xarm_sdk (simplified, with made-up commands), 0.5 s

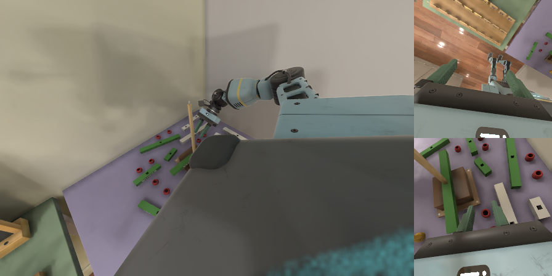R 433 -522 61, 26 67 -69, 93 -36 0, 38. L 372 344 548, 0 0 -100, 0 -100 0, 110. Base. Head -63 45. Camera 152 -72 550, 32 -63 -71, -89 -46 0
right.set_servo_cartesian([433.3, -522.1, 61.5, 179.6, -46.0, 69.1])
right.set_gripper_position(296)
left.set_servo_cartesian([371.7, 344.1, 548.0, 180.0, -0.1, 0.1])
left.set_gripper_position(850)
base.move(0.0, 0.0, 0.0)
head.move(-62.7, 44.9)

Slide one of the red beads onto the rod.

right.set_servo_cartesian([434.2, -520.5, 27.8, 179.6, -45.9, 69.1])
left.set_servo_cartesian([371.8, 344.0, 548.0, 180.0, -0.1, 0.1])
base.move(0.0, 0.1, 0.0)
